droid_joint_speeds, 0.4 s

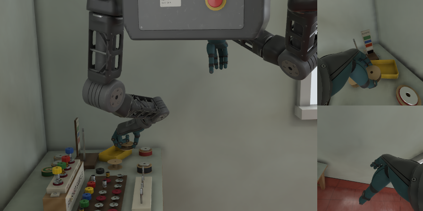R joints 42 2 -56 96 5 -96 56, 525 74 367, 0 0 -100, 100 0 0, 96, tips 15 -12 123, 21 106 124, 4 106 125, -13 107 122. L joints 2 12 -13 75 -37 -84 134, 450 413 71, 32 25 -91, 32 -94 -14, 42, tips 15 -16 124, 23 -76 125, 7 -69 125, -10 -42 57. Torso joints 595. Base. Camera -1081 -275 591, 92 33 -21, 33 -94 -3

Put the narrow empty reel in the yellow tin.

[0.00, 0.00, 0.00, 0.00, 0.00, 0.00, 0.00, 0.00, 0.000, 0.000, 0.000, 0.000, 0.000, 0.000, 0.000, 0.000, 0.000, 0.000, 0.000, 0.000, 0.43, 0.00, -0.05, -0.63, 0.02, -0.36, 0.39, 0.71, 0.000, 0.000, 0.000, 0.000, 0.000, 0.000, 0.000, 0.000, 0.000, 0.000, 0.000, 0.000, 0.001, 0.000, 0.000, 0.000]
